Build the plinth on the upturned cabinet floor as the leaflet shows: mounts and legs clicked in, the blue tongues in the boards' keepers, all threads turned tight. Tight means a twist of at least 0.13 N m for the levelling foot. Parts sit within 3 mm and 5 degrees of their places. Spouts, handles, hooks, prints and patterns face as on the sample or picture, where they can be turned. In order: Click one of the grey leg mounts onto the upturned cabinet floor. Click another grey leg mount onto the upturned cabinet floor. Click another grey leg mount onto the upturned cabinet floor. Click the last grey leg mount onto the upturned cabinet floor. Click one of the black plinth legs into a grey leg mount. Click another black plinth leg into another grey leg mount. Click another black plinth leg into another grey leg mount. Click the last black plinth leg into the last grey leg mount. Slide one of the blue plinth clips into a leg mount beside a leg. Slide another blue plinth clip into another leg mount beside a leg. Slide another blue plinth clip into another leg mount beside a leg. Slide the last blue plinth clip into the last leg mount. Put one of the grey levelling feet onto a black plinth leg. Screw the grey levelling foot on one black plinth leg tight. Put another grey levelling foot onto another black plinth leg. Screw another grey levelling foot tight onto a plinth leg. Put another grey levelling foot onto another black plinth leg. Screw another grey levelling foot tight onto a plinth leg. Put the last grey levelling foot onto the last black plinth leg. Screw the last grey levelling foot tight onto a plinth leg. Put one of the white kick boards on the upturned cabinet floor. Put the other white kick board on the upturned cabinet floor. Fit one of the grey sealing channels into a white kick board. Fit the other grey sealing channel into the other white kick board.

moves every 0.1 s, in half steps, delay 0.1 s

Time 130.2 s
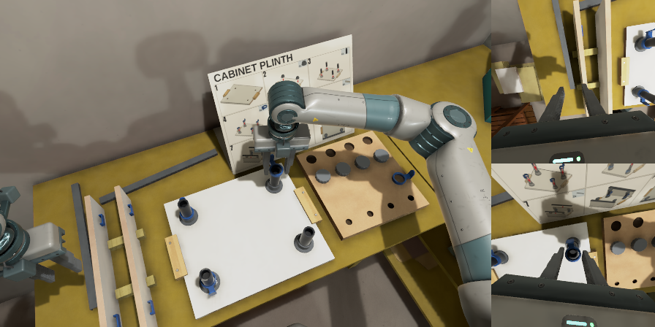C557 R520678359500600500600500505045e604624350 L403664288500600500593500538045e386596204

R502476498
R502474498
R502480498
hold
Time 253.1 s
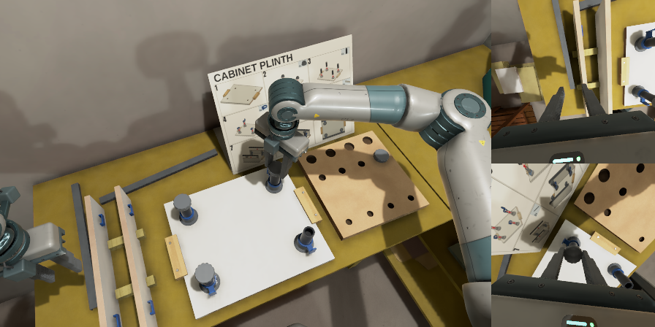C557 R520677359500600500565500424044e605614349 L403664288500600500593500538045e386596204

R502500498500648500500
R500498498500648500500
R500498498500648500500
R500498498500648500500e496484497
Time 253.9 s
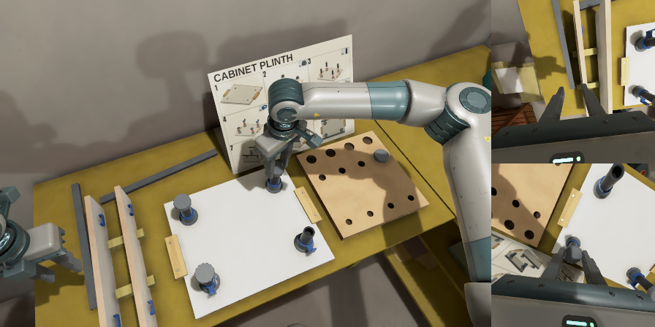C557 R520677359500600500418500443044e605610349 L403664288500600500593500538045e386596204

R500498498500648500500e496484497
R502498498500648500500
R502498498500648500500
R502498500500654500500
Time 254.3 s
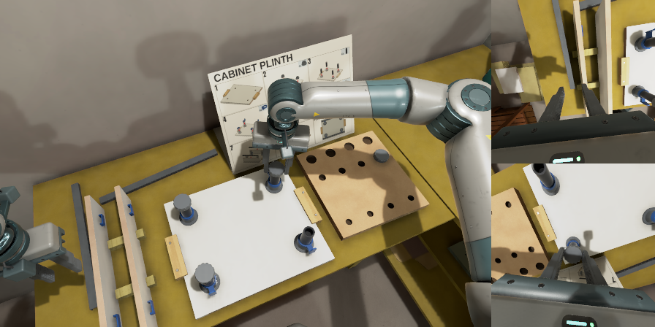C557 R520677359500600500402500520046e604607348 L403664288500600500593500538045e386596204

R502500500502656500500
R502500500502656500500e493476494
R502500498500632500495
R502500498500588500500
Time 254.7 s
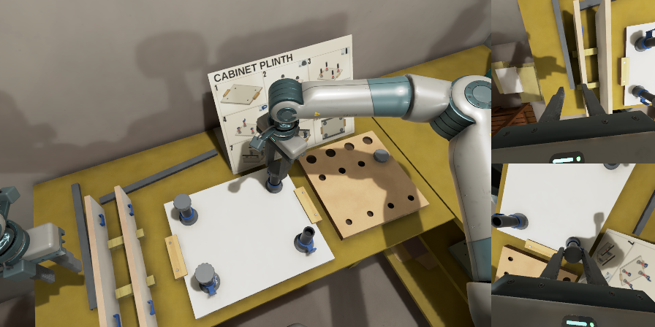C557 R520677359500600500448500585045e605604347 L403664288500600500593500538045e386596204

R504500499500546500495
hold
hold
R504498499500506500504
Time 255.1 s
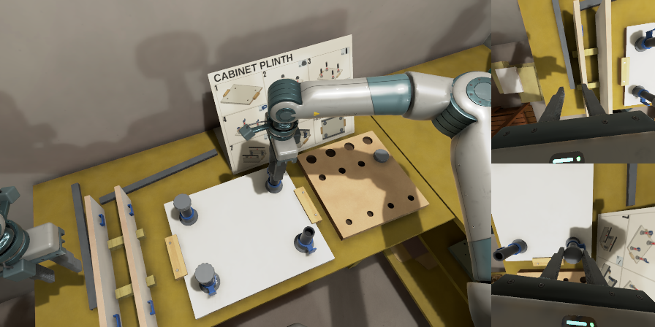C557 R520677359500600500481500598045e604602347 L403664288500600500593500538045e386596204

hold
hold
R504498499500504500515
hold
hold
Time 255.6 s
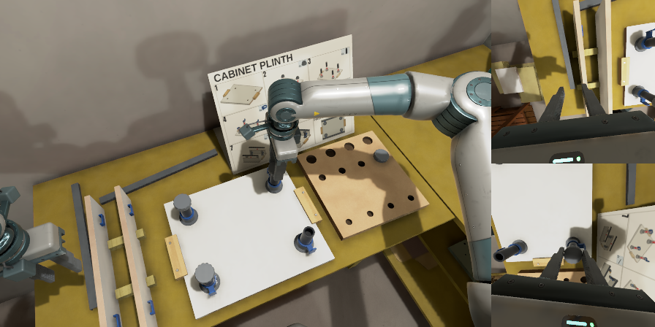C557 R520677359500600500482500598059e604602347 L403664288500600500593500538045e386596204

hold
R500498498500478500500
R502498498500436500500
R502498498500398500500
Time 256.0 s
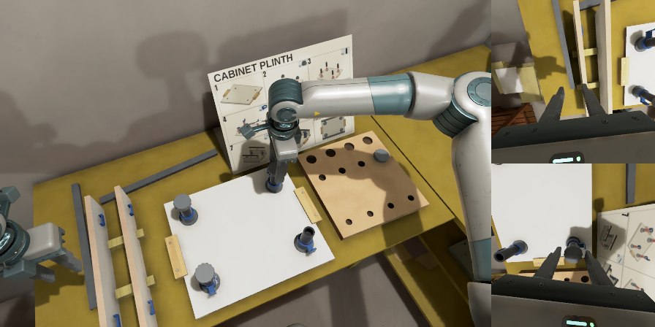C557 R520677359500600500481500598060e604602347 L403664288500600500593500538045e386596204

R502498500500374500500
R502498500500366500500
R502498498500364500500
R502500498500362500500e499516504
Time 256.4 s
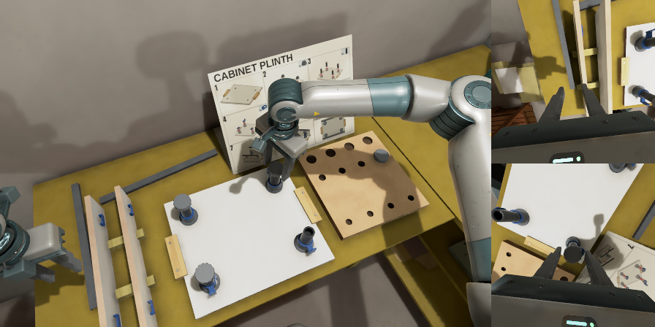C557 R520677359500600500421500561060e604606348 L403664288500600500593500538045e386596204

R502498498500362500500
R502498498500362500500
R502500498500362500500
R502500498500362500500
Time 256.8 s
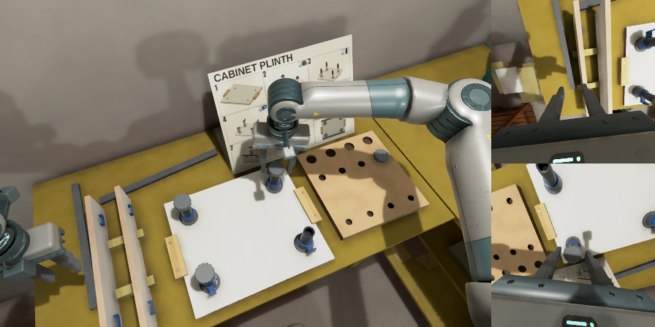C557 R520677359501600500400501497060e604608348 L403664288500600500593500538045e386596204

R502498498500362500500
R502498498500362500500
R502498498500362500500e500514502
R502500498500362500500
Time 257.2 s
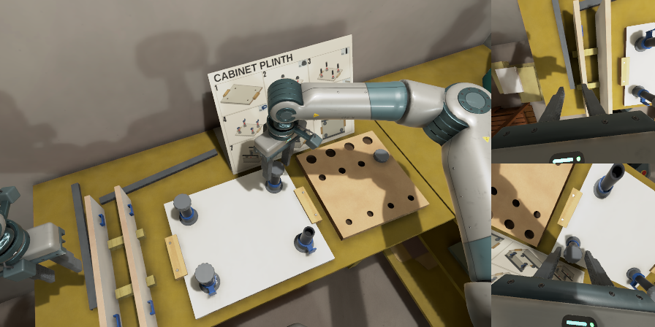C557 R520677359501600500431501428060e604611349 L403664288500600500593500538045e386596204

R502498498500362500500
R502492498498384500500
R502480498498426500500
R510468502500460500500
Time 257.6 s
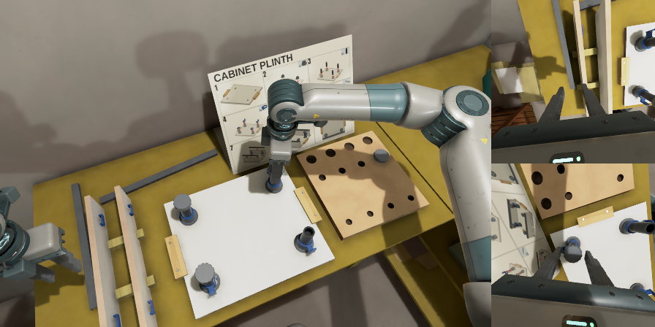C557 R520676359500600500505500400060e604613349 L403664288500600500593500538045e386596204

R522458504500476502500
R545462509500476500500
R568472516500466500500
R585486522500458500500
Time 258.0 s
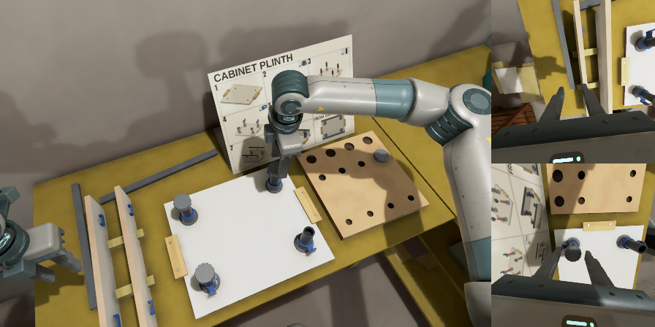C557 R523671360500600500520500402060e607611349 L403664288500600500593500538045e386596204

R593498525500454500500e578506490
R595506524500452500500
R597510524500452500500
R597512524500452500500
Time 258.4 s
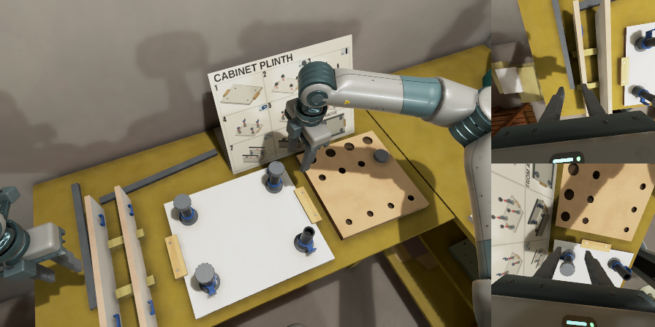C557 R538670364500600500547500412060e623612346 L403664288500600500593500538045e386596204

R597514526500452500500
R597514526500452500500
R595514524500450498500
R595514524500450498500
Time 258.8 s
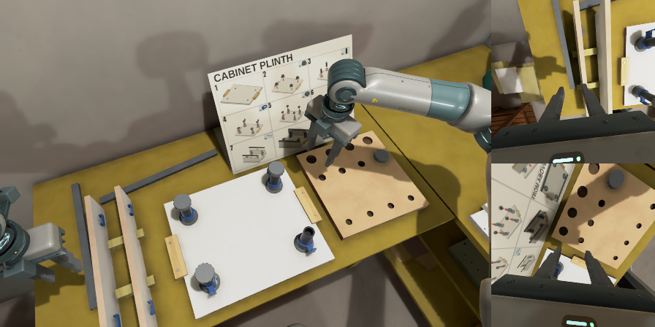C557 R552672368499600500567501425060e634615344 L403664288500600500593500538045e386596204

R595516524500450498500
R597516524500452500500e570514470
R597516524500452500500
R597514526500452500500
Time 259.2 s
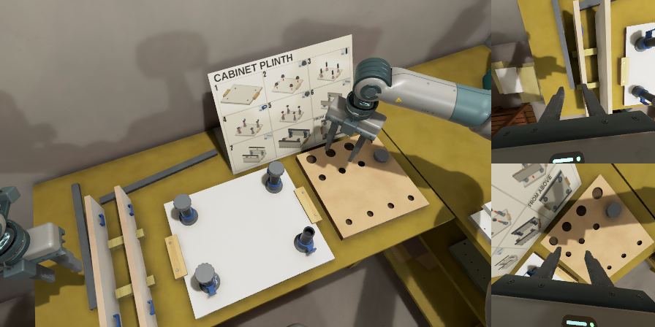C557 R567675372500600500585500447060e646618339 L403664288500600500593500538045e386596204

R595514526500452500500
R595516526500450498500
R593518524500450498500
R593520524500450498500
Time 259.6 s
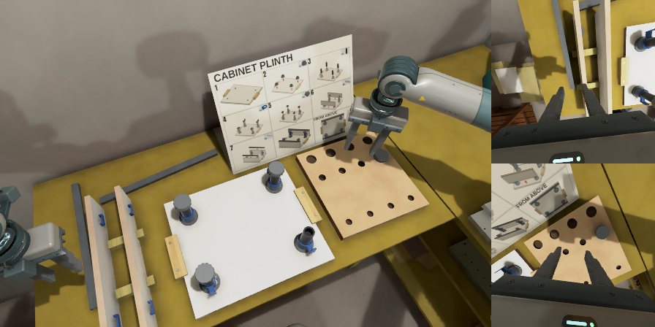C557 R583678377499600500596500472060e656620334 L403664288500600500593500538045e386596204

R593522524500452500500
R589528523500456500500
R579536521500462500500
R560540515500472500500
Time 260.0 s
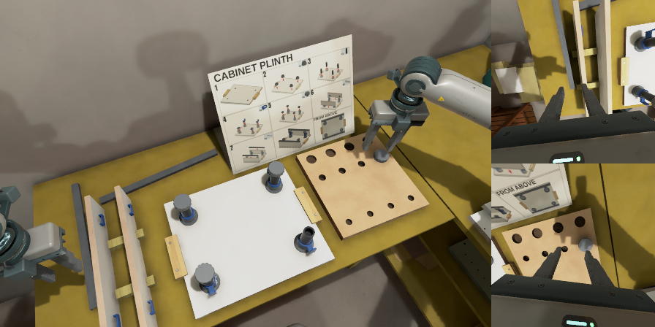C557 R598682381500600500600500499060e665623328 L403664288500600500593500538045e386596204

R537540508e512508490
R518530502
R506516499502498498500
R500506498
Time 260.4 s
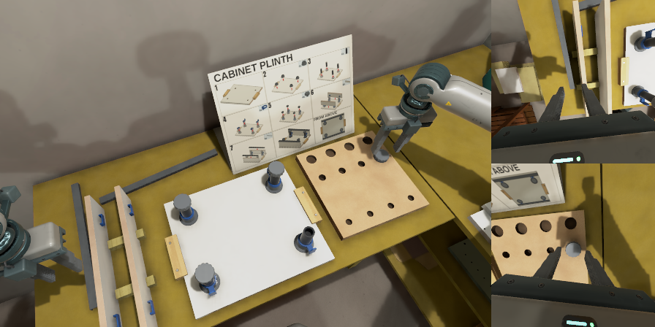C557 R606689383500600499599500511060e668625325 L403664288500600500593500538045e386596204

hold
hold
hold
R500506498
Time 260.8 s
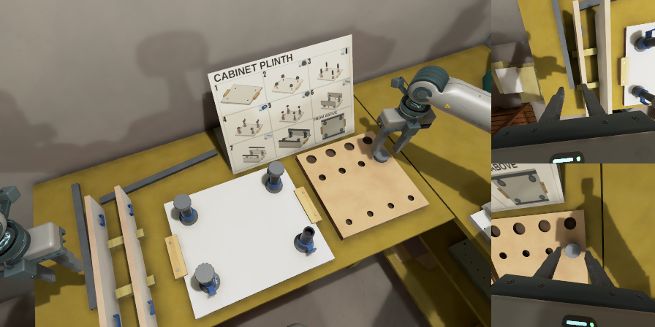C557 R606689383500600500599500512060e668625325 L403664288500600500593500538045e386596204

R500514498
R500526498
R500534498
R500534498
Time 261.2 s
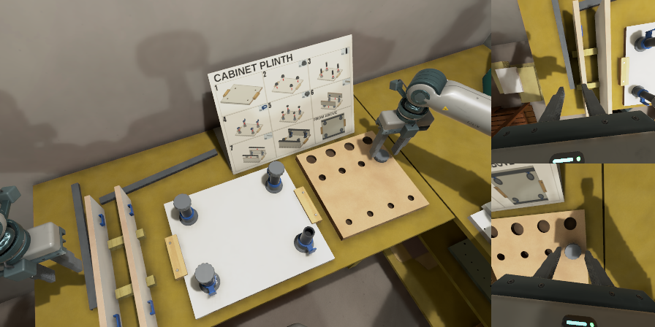C557 R606693383500600500599500512060e668626325 L403664288500600500593500538045e386596204

R500526498
R500514498
R500506498
hold
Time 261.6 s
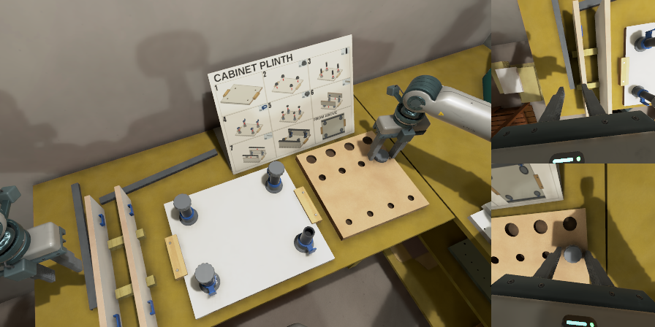C557 R606697383500600500599500512060e668628325 L403664288500600500593500538045e386596204

R500500498500500500460
R500498498500500500460
R500498498500500500460
R500498498500500500490
R500498498500500500490
R500498498500500500490
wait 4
R500486498
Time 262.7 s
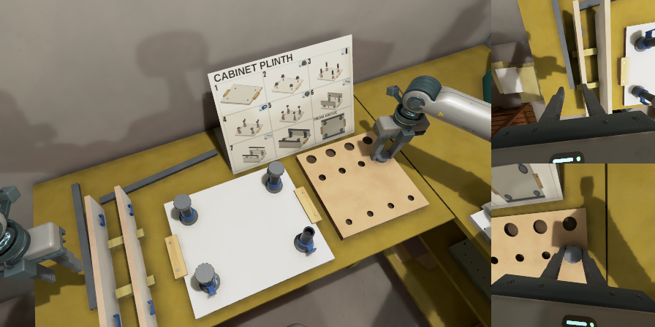C557 R606697383500600500599500511045e668628325 L403664288500600500593500538045e386596204

R498472498500498500500
R493456492500492500500
R483444482500484500500
R468442467500472500500
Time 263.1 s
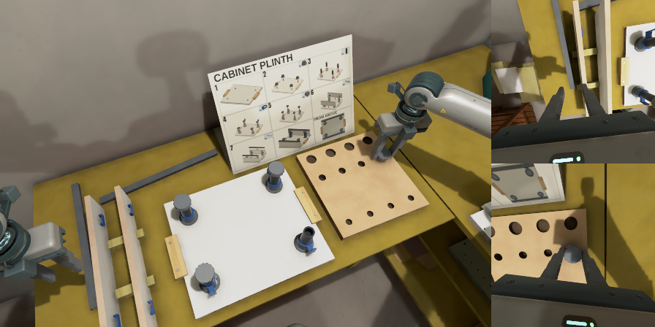C557 R605693383500600500599500514045e668627325 L403664288500600500593500538045e386596204

R453446451500462500500
R443456439500456500500
R438462434500454500500
R437468432498452502500
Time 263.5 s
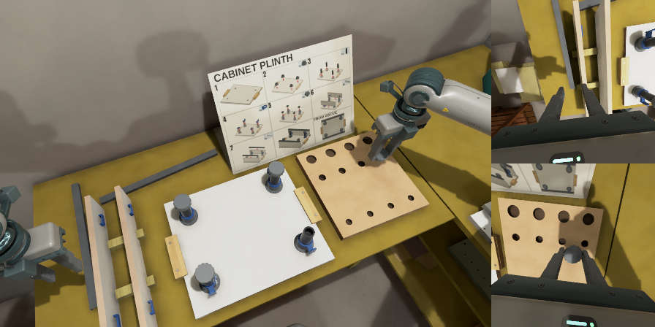C557 R598684375500600501594499534045e667624326 L403664288500600500593500538045e386596204

R435472429498452502500e476484517
R433474429498452500500
R433476429500452500500
R433476429500452500500
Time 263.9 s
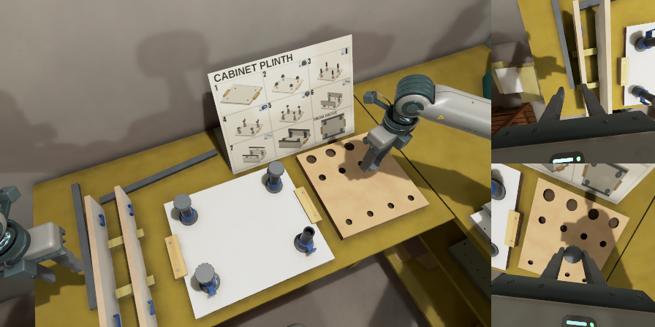C557 R587680364500600500581499558045e664622328 L403664288500600500593500538045e386596204

R433476429500452502500
R435476429498452502500
R435476429498452500500
R435476429498452500500e449482530
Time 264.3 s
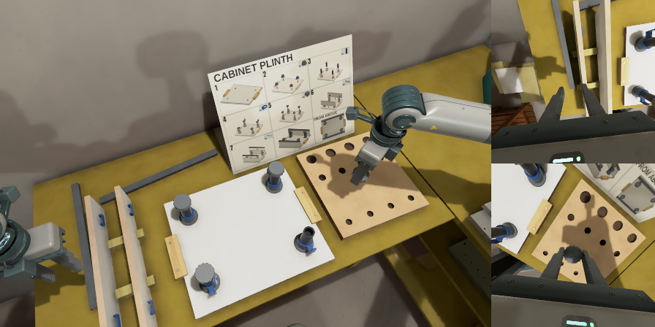C557 R576676353500600500562500578045e659620332 L403664288500600500593500538045e386596204

R433476431500452500500e442478531
R433478429500452500500e441476530
R433476429500452500500
R435476429498452500500
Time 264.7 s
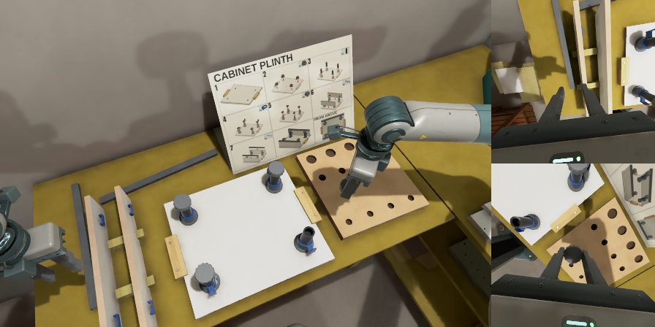C557 R565673341500600501539499592045e650617337 L403664288500600500593500538045e386596204

R435478429498452502500
R435478431498452502500
R433478429500452502500
R433480429500452500500e413480527
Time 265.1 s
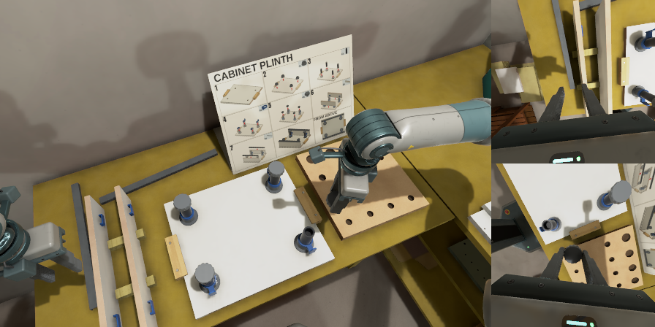C557 R553669330500600500512500599045e638614342 L403664288500600500593500538045e386596204

R433486429500452500500e409480524
R437494432500456500500
R444502437500464502500
R460512455498476502500
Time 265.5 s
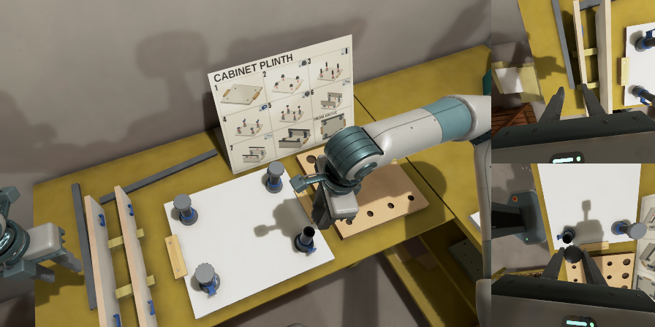C557 R542667319501600501486500599045e623610346 L403664288500600500593500538045e386596204

R477520473
hold
R499510496
hold
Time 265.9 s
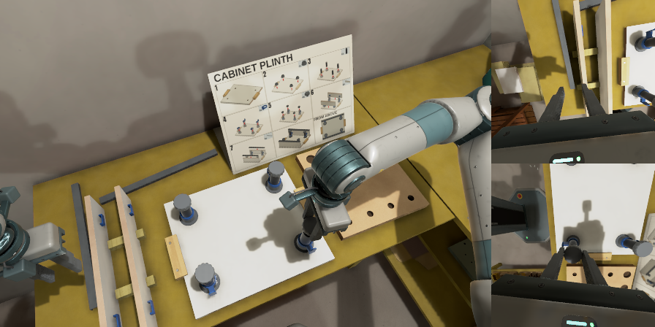C557 R538670315500600499478501598045e616612348 L403664288500600500593500538045e386596204

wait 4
R504498499
hold
hold
R504504499502496500500
R504510499502492500500
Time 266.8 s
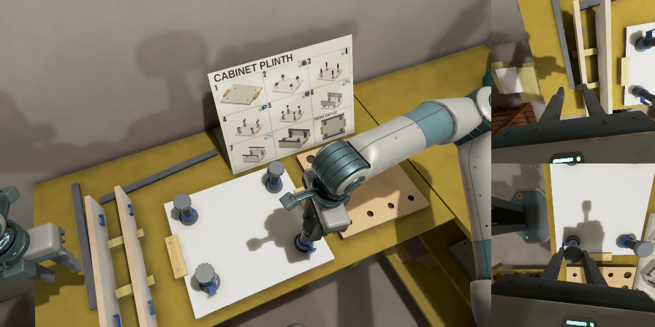C557 R538670315500600499478501598045e616612348 L403664288500600500593500538045e386596204

R504516499502480500500
R504516499500472500500
R502518498500476500500
R502518498500492500500
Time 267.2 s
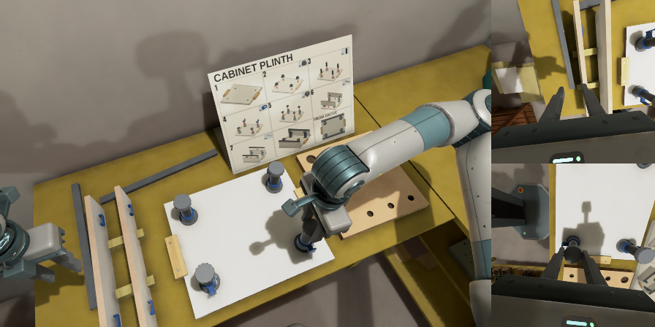C557 R538673315500600500468500595045e616614348 L403664288500600500593500538045e386596204

R502514498500538500500e502502500
R504508499500584500500e505486497
R504504499500618500500e503480496
R504504499500634500500
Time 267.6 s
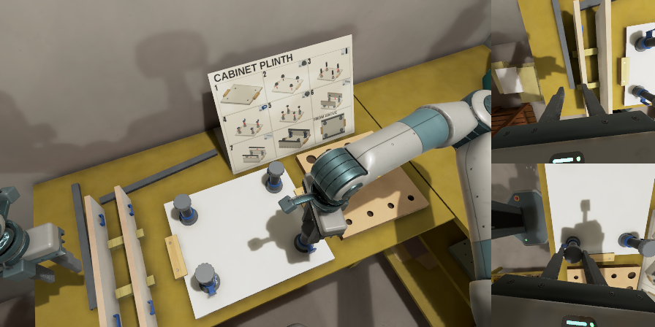C557 R538675314500600500491500600045e616614348 L403664288500600500593500538045e386596204

R504504499500640500500e503480496
R504504499500642500500
R504504499500642500500
R504504499500642500500e503478496
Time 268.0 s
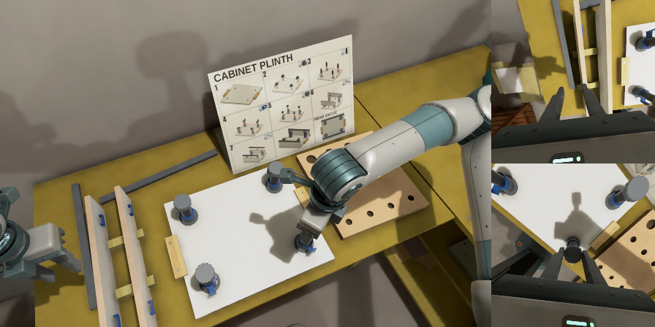C557 R538675315500600501563500577045e616611348 L403664288500600500593500538045e386596204

R504504499500642500500
R504502499500644500500
R504502499500644500500e503474495
R504502499500642500500
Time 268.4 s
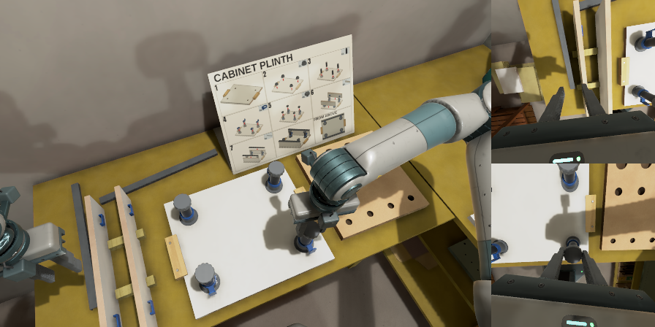C557 R538675315500600500600500509045e617607347 L403664288500600500593500538045e386596204

R504502499500642500500
R504502499500642500500e501476494
R504502499500642500500
R504502499500642500500
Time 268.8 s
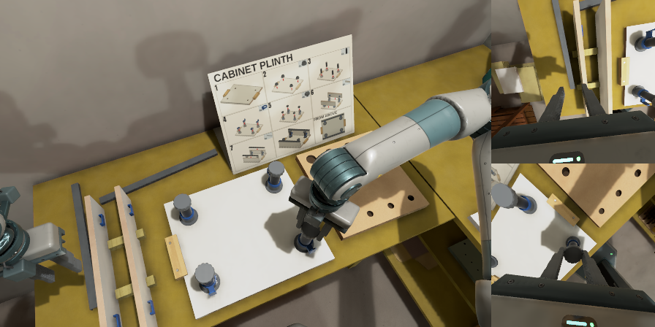C557 R538675315500600500576500435045e617603346 L403664288500600500593500538045e386596204

R504502499500642500500e500474492
R504502499500642500500
R504502499500642500500
R504502499502642500500e496472491
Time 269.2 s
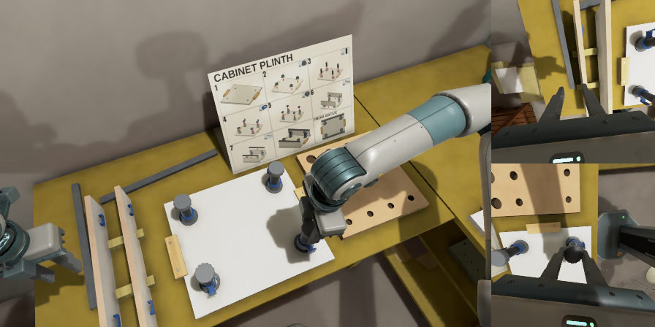C557 R538675314500600500497500400045e617597344 L403664288500600500593500538045e386596204

R504502499500642500500
R504502499500642500500e494466489
R504502499500642500500
R504502499500642498500
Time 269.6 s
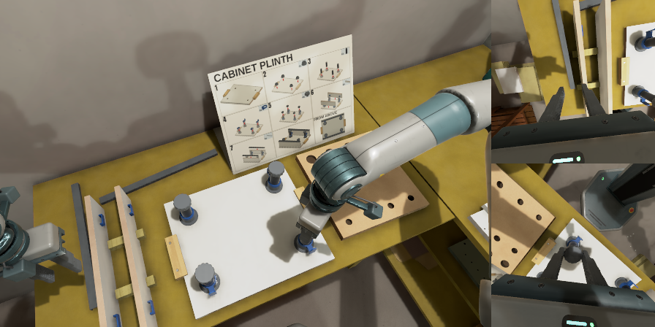C557 R538675314499600500433499425045e618594343 L403664288500600500593500538045e386596204

R504502499500642498500
R504502499500642498500e492468490
R504502499500642498500
R504502499500642498500
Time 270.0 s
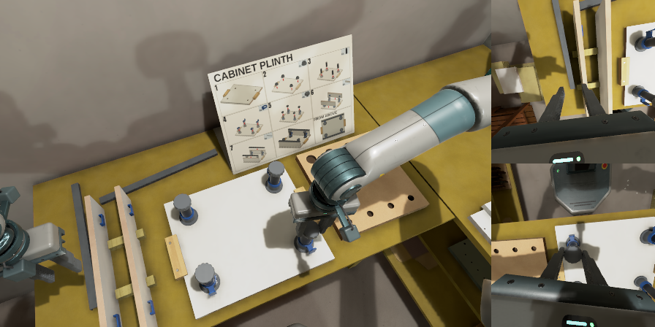C557 R538675314500600500400500496045e617589341 L403664288500600500593500538045e386596204

R504502499500642498500e490468488
R504502499500634500500
R504500499500598500500
R504500499500556498500
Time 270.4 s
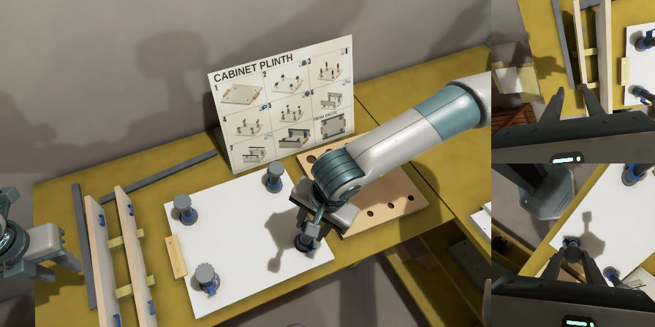C557 R538675314499600500425499566045e616583339 L403664288500600500593500538045e386596204

hold
hold
hold
hold
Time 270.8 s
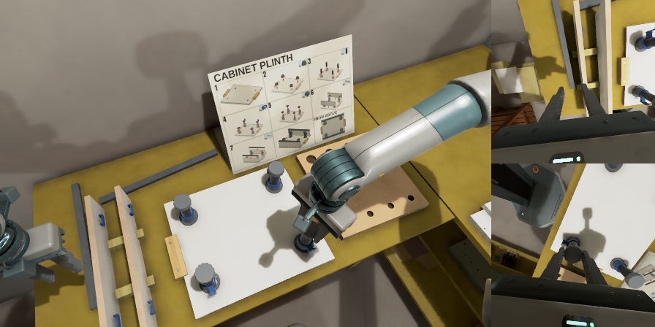C557 R538675314500600500437500578045e616582338 L403664288500600500593500538045e386596204

R504500499500500500510
R504500499500500500509
hold
hold
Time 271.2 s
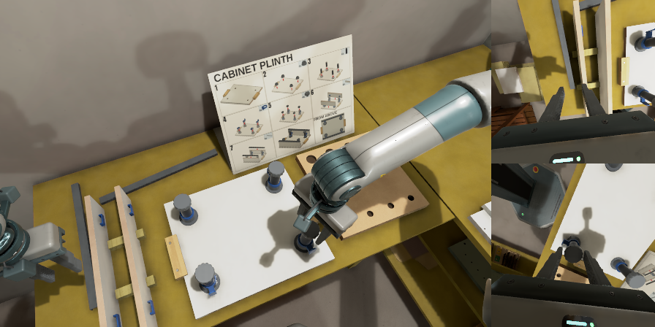C557 R538675314500600500437500578054e616582338 L403664288500600500593500538045e386596204

R502500498500474498500
R502500498500430500500e499514506
R502500498500390500500
R502498500500366500500
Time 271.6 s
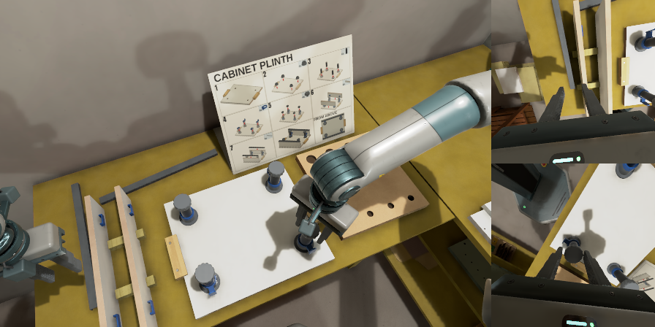C557 R538676314500600500422500563054e616583339 L403664288500600500593500538045e386596204

R504498501500356500500
R502498500500354500500e505536515
R502498498500354500500
R502498498500354500500
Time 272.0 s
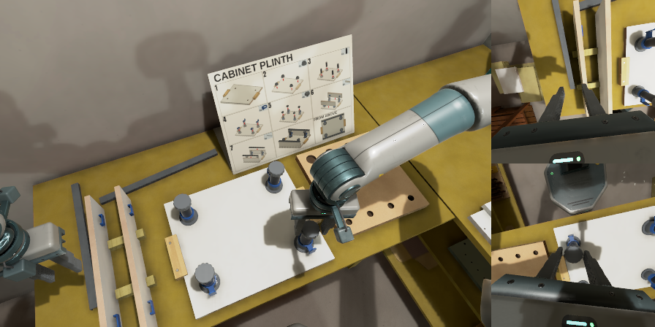C557 R538675315500600500401500488054e616588341 L403664288500600500593500538045e386596204

R502498498500352500500e503534513
R502500498500352500500
R502500498500352500500e502530511
R502500498500352500500
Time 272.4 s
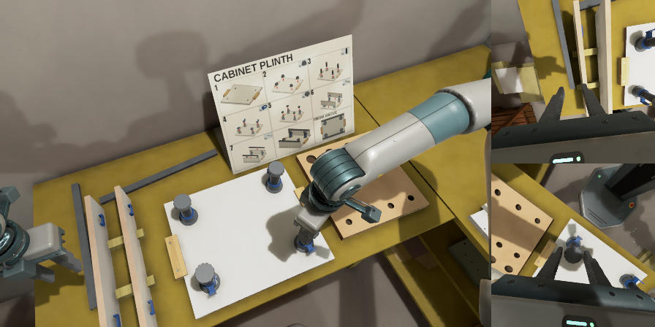C557 R538675315500600500443500418054e617593343 L403664288500600500593500538045e386596204

R502498498500352500500
R502498498500352500500e502530509
R502498498500352500500
R504500499500354500500
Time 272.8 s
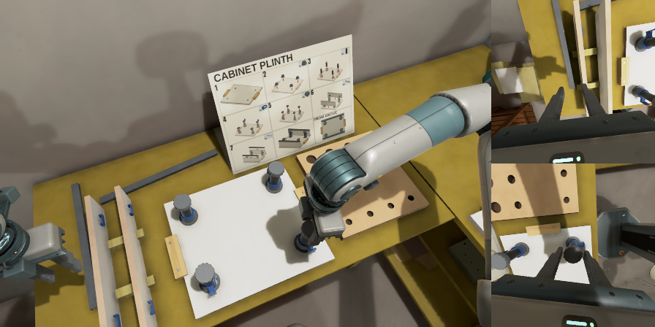C557 R538675314500600500522500403054e617598345 L403664288500600500593500538045e386596204

R502498498500354500500e500528508
R502500498500354500500
R502498500500352500500
R502500498500352500500e499528506
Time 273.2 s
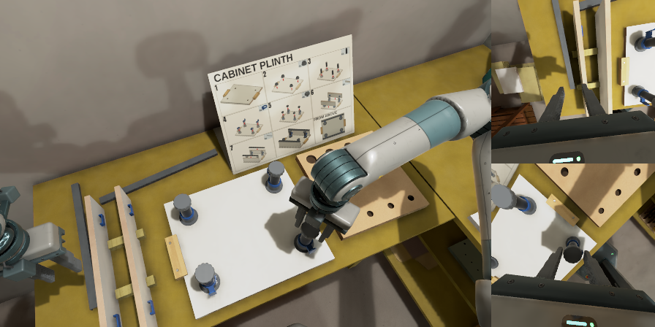C557 R538675314500600500587500451054e617603346 L403664288500600500593500538045e386596204

R502498500500352500500
R502498498500352500500
R502498498500352498500e494528507
R502500498500352498500
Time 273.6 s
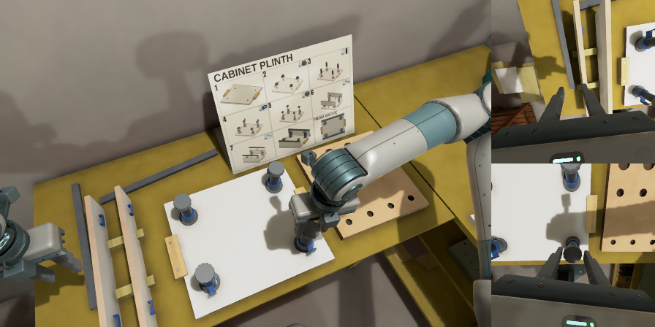C557 R538675315500600500595500532054e617607347 L403664288500600500593500538045e386596204

R502500498500352498500e495520505
R502498498500354500500
R502498498500378500500
R502498498500422500500
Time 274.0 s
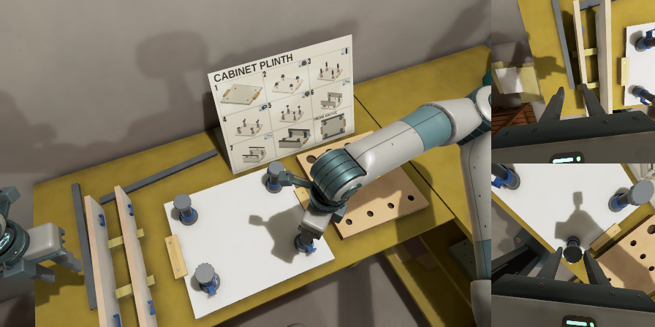C557 R538675314500600500541500591054e616611348 L403664288500600500593500538045e386596204

hold
R502500498
R502500498500496500488
hold
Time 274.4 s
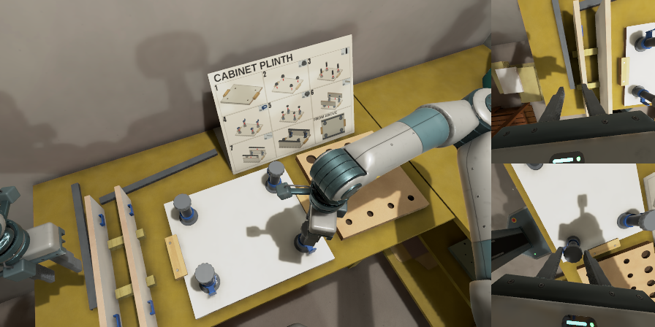C557 R538675314500600500518500598054e616613348 L403664288500600500593500538045e386596204

hold
hold
R504498499500526500497
R504500499500570500500e502490498
R504500499500610500500
